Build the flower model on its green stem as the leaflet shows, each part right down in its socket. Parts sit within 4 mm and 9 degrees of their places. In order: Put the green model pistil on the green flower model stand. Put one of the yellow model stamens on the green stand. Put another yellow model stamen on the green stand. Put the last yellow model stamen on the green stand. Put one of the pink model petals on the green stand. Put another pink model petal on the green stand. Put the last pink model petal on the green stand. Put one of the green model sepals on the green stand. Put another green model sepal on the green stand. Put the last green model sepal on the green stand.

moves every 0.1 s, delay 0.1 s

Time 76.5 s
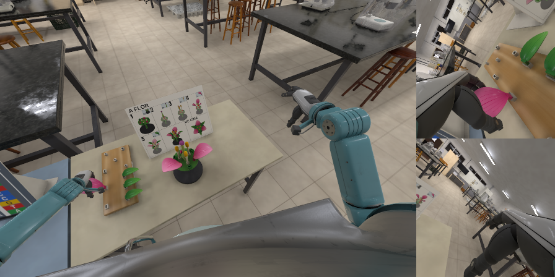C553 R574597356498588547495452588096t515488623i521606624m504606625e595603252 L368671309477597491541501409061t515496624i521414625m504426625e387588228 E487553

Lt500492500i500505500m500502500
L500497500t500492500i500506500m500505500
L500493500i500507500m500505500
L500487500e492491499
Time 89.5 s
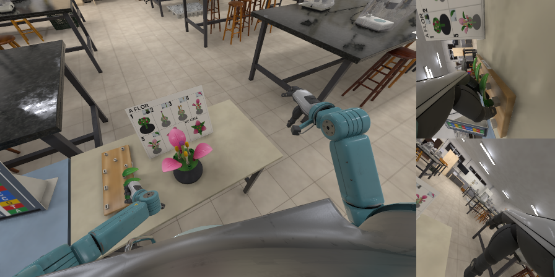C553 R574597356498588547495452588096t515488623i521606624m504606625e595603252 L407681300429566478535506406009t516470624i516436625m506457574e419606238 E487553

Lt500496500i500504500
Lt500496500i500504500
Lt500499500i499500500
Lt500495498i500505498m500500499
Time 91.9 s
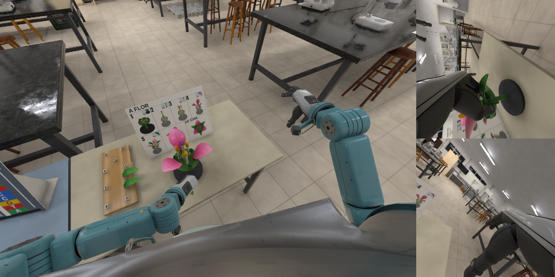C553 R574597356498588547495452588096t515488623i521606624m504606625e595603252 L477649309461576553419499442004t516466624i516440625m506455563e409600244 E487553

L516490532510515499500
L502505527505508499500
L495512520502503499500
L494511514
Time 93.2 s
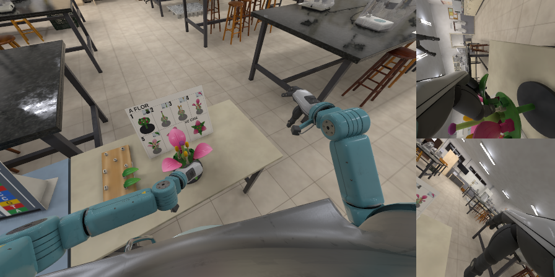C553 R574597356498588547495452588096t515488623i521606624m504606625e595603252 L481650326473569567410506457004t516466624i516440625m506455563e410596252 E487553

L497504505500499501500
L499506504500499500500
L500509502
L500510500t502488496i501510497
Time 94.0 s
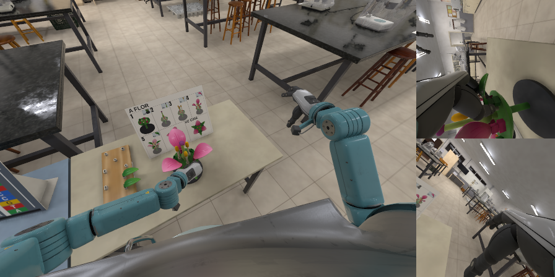C553 R574597356498588547495452588096t515488623i521606624m504606625e595603252 L480655328472569567410506456004t516466624i516440625m506455563e413598251 E487553

hold
Lt501491498i501508498
Lt500497499i500503499
Lt500501500i500499500
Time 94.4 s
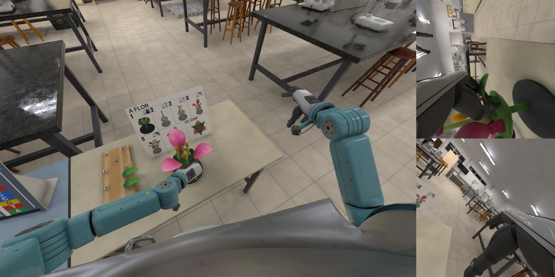C553 R574597356498588548495452588096t515488623i521606624m504606625e595603252 L480655328472569567410506456004t515467624i516439625m506455563e413598251 E487553

Lt500501500i500499500
Lt500502500i500498500
Lt500502500i500498500
Lt501506500i500494500m500500502
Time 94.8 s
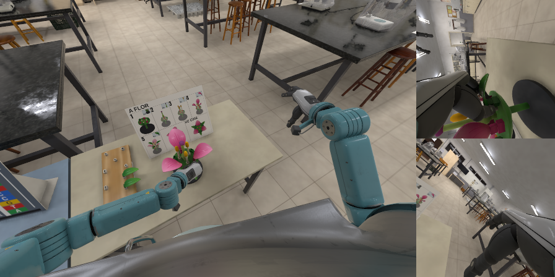C553 R574597356498588547495452588096t515488623i521606624m504606625e595603252 L480656327472569567410506456008t515469624i516437625m506455563e413598251 E487553

Lt500508500i500492500
Lt500508500m500502507
Lm500502508
Li500498500m500501507
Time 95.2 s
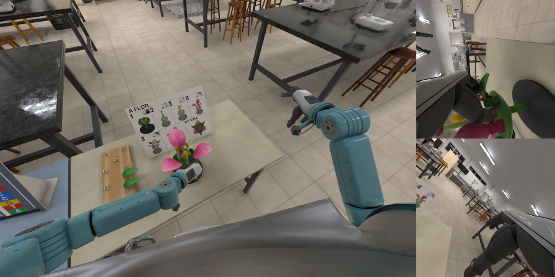C553 R574597356498588547495452588096t515488623i521606624m504606625e595603252 L480656328472569567410506456019t515477624i516429625m507457569e413598251 E487553

Lm500499505
L500499500
L500495500
L500490499e495495504
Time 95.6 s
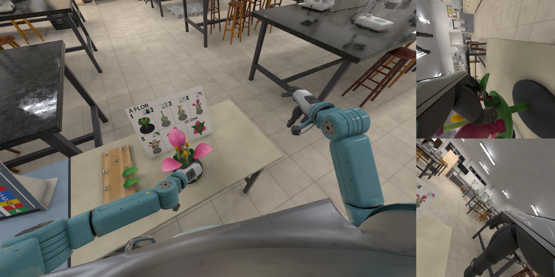C553 R574597356498588547495452588096t515488623i521606624m504606625e595603252 L480655328472569567410506456021t515478624i516428625m507456574e412598251 E487553

L502481494e493494504
L504473488e491495501
L505467480501498500500e490497496
L502464473503496499500
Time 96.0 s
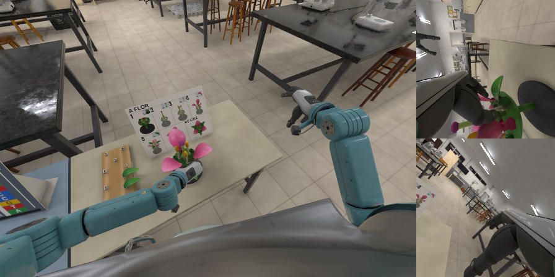C553 R574597356498588547495453588096t515488623i521606624m504606625e595603252 L482644323472569567411506456021t515478624i516428625m507456574e409596251 E487553

L489463469506491497500
L473465469509484495500
L456473477512475493500e486506460
L445483488513469492500e490505463
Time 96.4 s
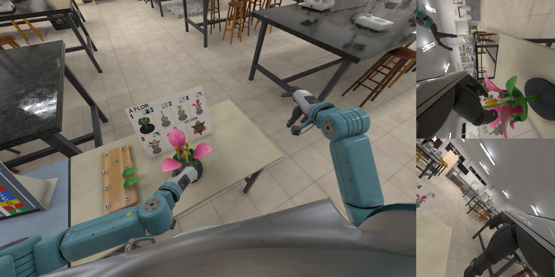C553 R574597356498588548495452588096t515488623i521606624m504606625e595603252 L471630311461563567423518439021t515478624i516428625m507456574e403598239 E487553

L438495502511466493500e496505472
L435506511508465494500e501504483
L434517511504466495500e502503490
L434524507500468496500
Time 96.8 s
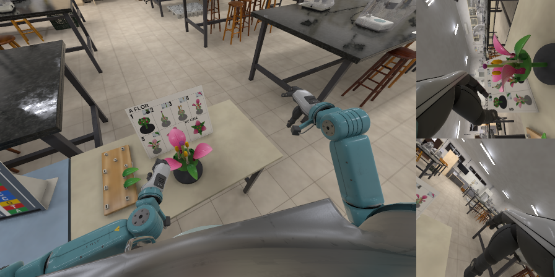C553 R574597356498588548495452588096t515488623i521606624m504606625e595603252 L448630312441561553457531416021t515478624i516428625m507456574e401599231 E487553

L437533502497470498500
L441539499494471498500
L444545500491471498500
L447548504488472499500e517507517
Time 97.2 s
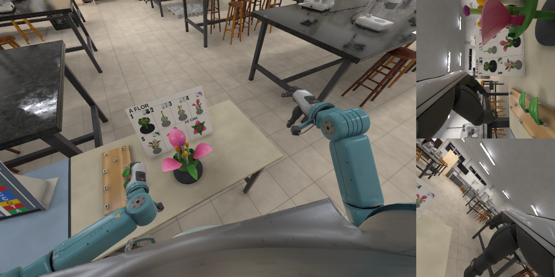C553 R574597356498588547495452588096t515488623i521606624m504606625e595603252 L419647311427566516502525403021t515478624i516428625m507456574e405601230 E487553

L453549508487474499500e521506527
L460546511487478499500
L473541509490485498500
L486534506494492498500
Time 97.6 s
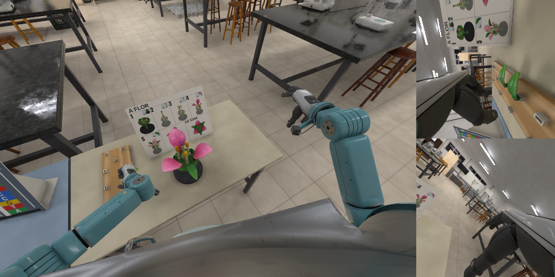C553 R574597356498588547495453588096t515488623i521606624m504606625e595603252 L403664313427566483531509405021t515478624i516428625m507456574e412603238 E487553

L494525502
L498516501
L500508500
L501502500500500500500
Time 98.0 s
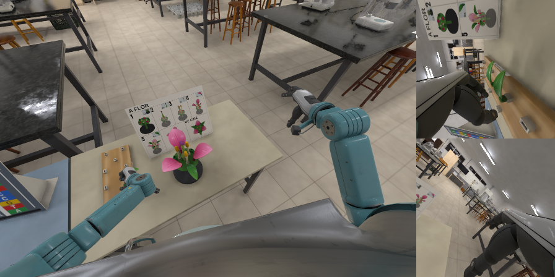C553 R574597356498588548495452588096t515488623i521606624m504606625e595603252 L400674314429567477535506407021t515478624i516428625m507456574e419604244 E487553

hold
L500500500
hold
L500504500t500497500i500503500
L500512501
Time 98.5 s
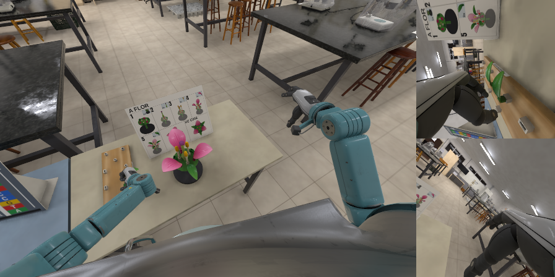C553 R574597356498588547495452588096t515488623i521606624m504606625e595603252 L400674314429567477535506407021t515478624i516428625m507456574e419604245 E487553

L499518501t500500501i499500500
L499519501t500497500i500502500
L500514500t500499500i500501500
L501507500t500497499i500502500
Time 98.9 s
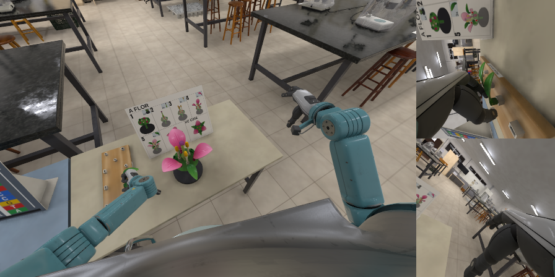C553 R574597356498588547495453588096t515488623i521606624m504606625e595603252 L400681314429566477536506407017t515475624i515430625m507456574e424604248 E487553

Lt500493499i500507499m500500498
Lt499500500i500499500m499500500
Lt500496499i500504499m500500499
Lt500501501i500500501m500500501
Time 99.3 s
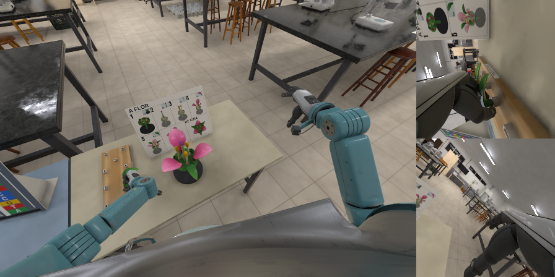C553 R574597356498588548495452588096t515488623i521606624m504606625e595603252 L400682314429567477535506407012t515472624i516433625m506456573e425604248 E487553

Lt500498501i500502501m500500501
Lt500498501i500502501
Lt500496500i500505500
Lt500495500i500506500
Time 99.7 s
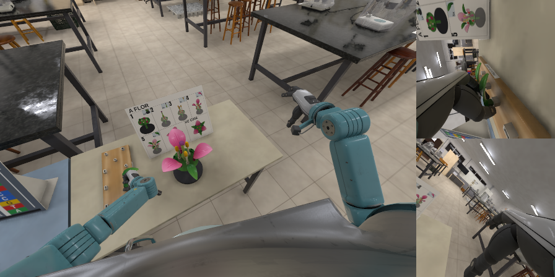C553 R574597356498588547495452588096t515488623i521606624m504606625e595603252 L400682314429567477535506407008t515469624i516436626m506456574e425604248 E487553

Lt500495500i500506500
Lt500498499i500503499
Lt501493497i501507497m500500498
Lt501487496i502511496m500500497
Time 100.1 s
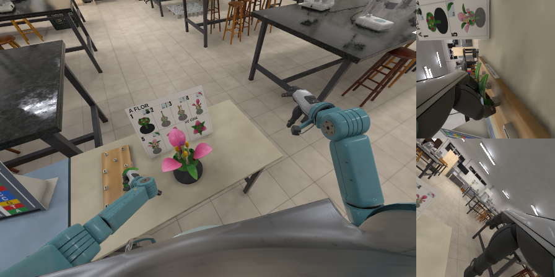C553 R574597356498588547495452588096t515488623i521606624m504606625e595603252 L400682314429567477535506407005t515468624i516440625m506456573e425604248 E487553

Lt501487496i502511496m500500497
L500499500m500500497
L500495501m500500497
L500490501m500500497
L500482500m500500497
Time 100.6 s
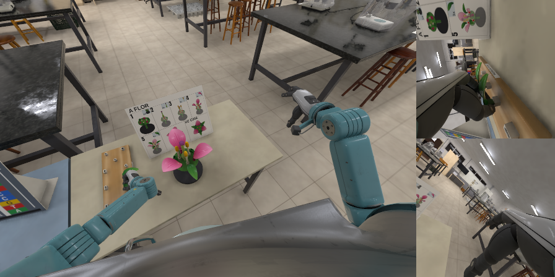C553 R574597356498588547495452588096t515488623i521606624m504606625e595603252 L400680314429566477535506407004t515467624i516441625m506456569e423604247 E487553

L500474500
L500464500m500500497e476496488
L500455500e474494489
L500444500500500500500m500500497e473491490
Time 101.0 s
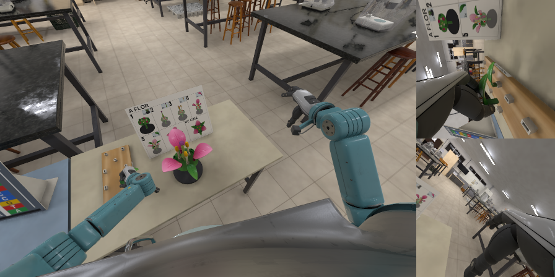C553 R574597356498588547495452588096t515488623i521606624m504606625e595603252 L400668314429567478535506407004t515467624i516440625m506456566e414602242 E487553

L500435500
L500432500
L500436500m500499498
L499450500
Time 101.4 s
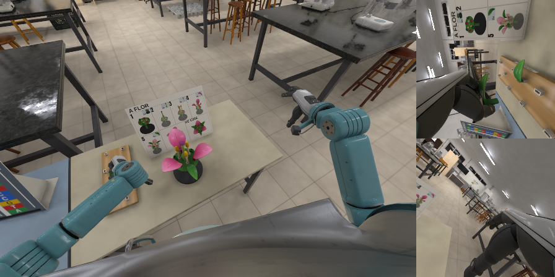C553 R574597356498588548495452588096t515488623i521606624m504606625e595603252 L400641314429567478535506406004t515467624i516440625m506456564e405598240 E487553

L499466500
L500484500
L500495501
hold
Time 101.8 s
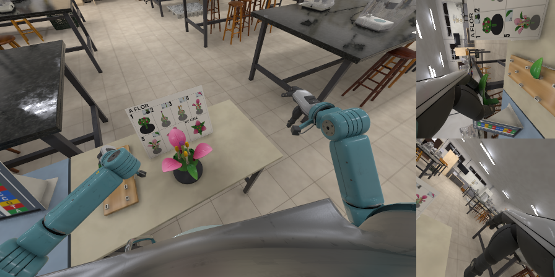C553 R574597356498588547495452588096t515488623i521606624m504606625e595603252 L400629314429567478535506407004t515467624i516440625m506455562e403597241 E487553

hold
L500500500
B504502495
B514506482
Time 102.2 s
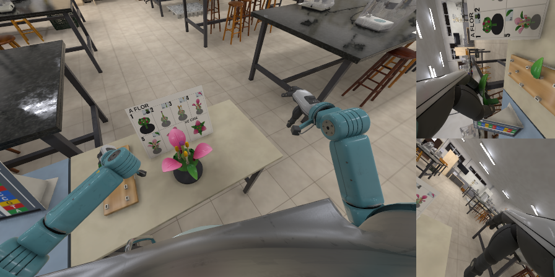C553 R574597356498588548495452588096t515488623i521606624m504606625e595603252 L400629314429567477535506407004t515467624i516440625m506455562e403597241 E487553

B528511464
B540515449
B547517441
B548517441
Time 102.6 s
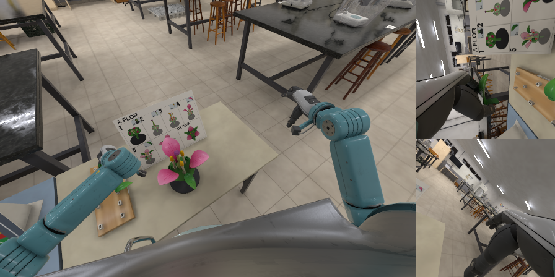C553 R574597356498588548495452588096t515488623i521606624m504606625e596603252 L400629314429567478535506407004t515467624i516440625m506455562e404597237 E487553

B542515448
B530511461
B516506480
hold
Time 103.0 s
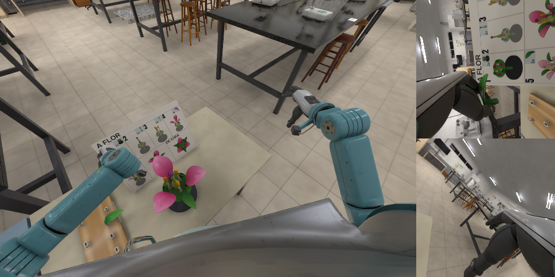C554 R575597356498588547495453588096t515488623i521606624m504606625e596603251 L400630314429567477535506407004t515467624i516440625m506455562e404597241 E487553

hold
hold
hold
hold
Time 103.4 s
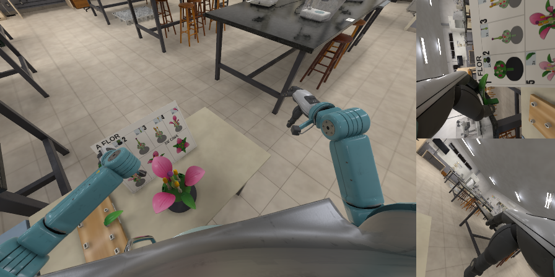C553 R574597356498588548495452588096t515488623i521606624m504606625e595603252 L400629314429567477535506407004t515467624i516440625m506455562e403597242 E487553

Lt502488497
hold
hold
hold
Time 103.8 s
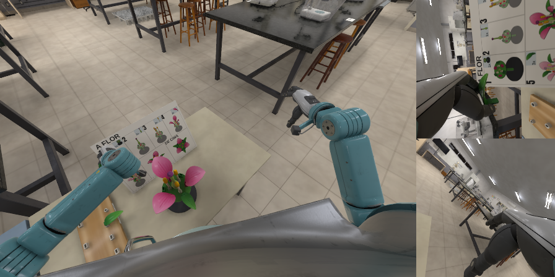C553 R574597356498588548495452588096t515488623i521606624m504606625e595603252 L400629314429567477535506407004t516466624i516440625m506455562e403597241 E487553

L503501499500505500500
L506501497500512500500
L510503494500522500500
L513504492500530500500
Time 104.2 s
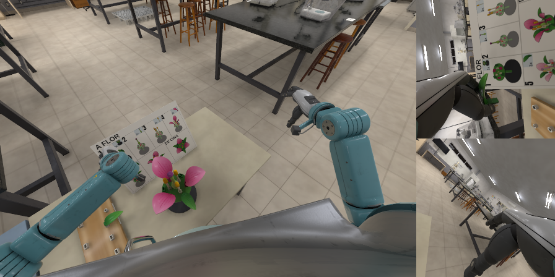C553 R574597356498588547495452588096t515488623i521606624m504606625e595603252 L402630314426567490519506402004t516466624i516440625m506455562e399596236 E487553

L515505490500535499500
L516505489500538499500
L516505489500539500500e463464471
L516505490500539500500
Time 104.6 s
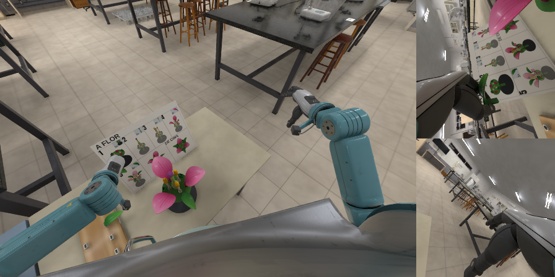C553 R574597356498588548495452588096t515488623i521606624m504606625e595603252 L409632311431567529466506406004t516466624i516440625m506455562e385585223 E487553

L515505491499539499500
L514505491499539499500
L513505492500539499500
L512505492500540499500
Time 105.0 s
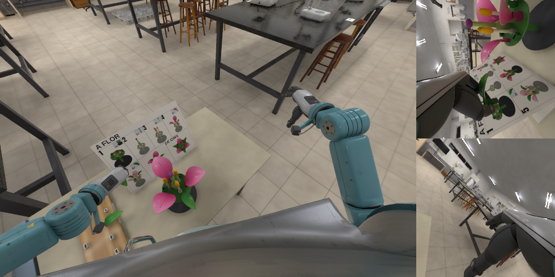C553 R574597356498588548495452588096t515488623i521606624m504606625e595603252 L417634308457567560422506438004t516466624i516440625m506455562e375570216 E487553

L512505493500540499500
L512505494500540500500
L512505496500539500500
L511505496499539500500
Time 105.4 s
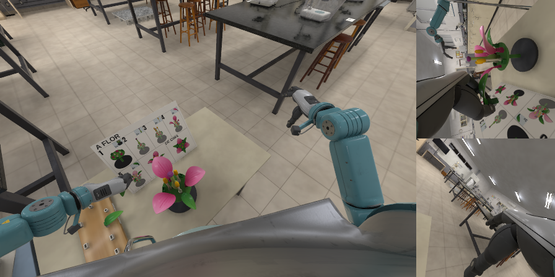C553 R574597356498588548495452588096t515488623i521606624m504606625e595603252 L423636306492567574402506484004t516466624i516440625m506455562e372563217 E487553

L511505496499539500500
L512505497499539500500
L513506497499539500500
L513505498499540501500
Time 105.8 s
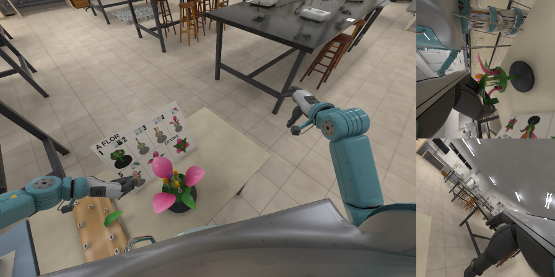C553 R574597356498588548495452588096t515488623i521606624m504606625e595603252 L431638303537568564411506545004t516466624i516440625m506455562e373563233 E487553

L514505499500540501500
L515505500500539501500
L516505499499538500500
L517505500499537500500
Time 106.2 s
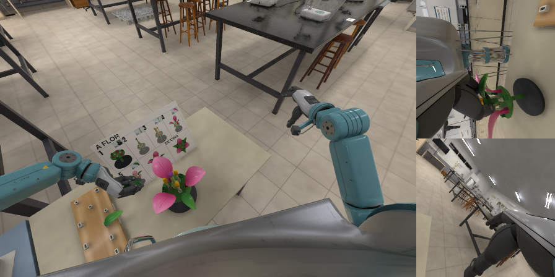C553 R574597356498588547495452588096t515488623i521606624m504606625e595603252 L438640301565568534449506586004t516466624i516440625m506455562e381568251 E487553

L518508501500531501500
L519511503500524501500
L520515503500514501500
L520517504500506500500
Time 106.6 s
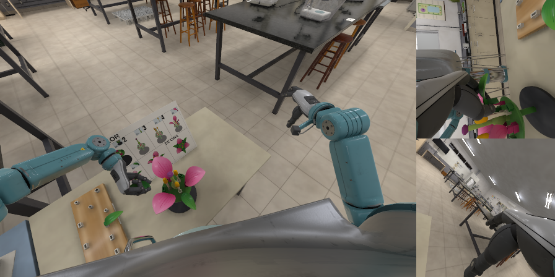C553 R574597356498588547495453588096t515488623i521606624m504606625e595603252 L444644301572568510481506598004t516466624i516440625m506455562e392571263 E487553

L515515503
L510510502
hold
hold
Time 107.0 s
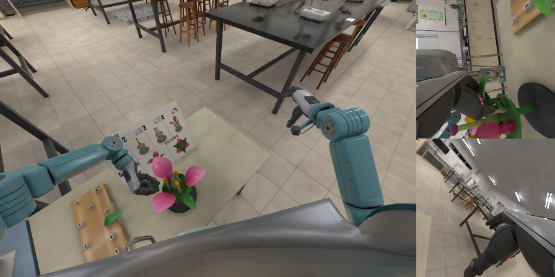C553 R574597356498588547495452588096t515488623i521606624m504606625e595603252 L450649302573568508484506598004t516466624i516440625m506455562e400575268 E487553

L500500500
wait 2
L503501501
L505501502
L507502502501499500500
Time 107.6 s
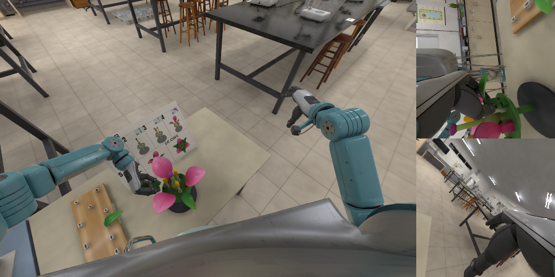C553 R574597356498588547495452588096t515488623i521606624m504606625e595603252 L451650302573568508484506598004t516466624i516440625m506455562e400576268 E487553

L508503502
L506504501
L504506501
L502508501
